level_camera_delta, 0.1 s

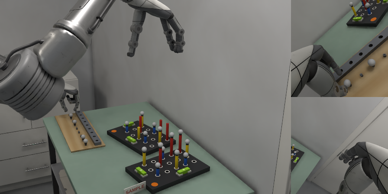R 17 228 941, 0 100 0, 92 0 40, 104, tips 9 -10 133, 25 112 135, 7 113 135, -11 113 131. L -372 729 1756, 0 100 0, -97 0 -25, 15, tips 15 -29 134, 17 -72 135, 7 -47 80, -11 -43 71. Base. Camera 792, 0 36 93, 100 0 0

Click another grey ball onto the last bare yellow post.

R500500500 L500504500500500500501t500500500i500499500m500500500r500500500 B500500500
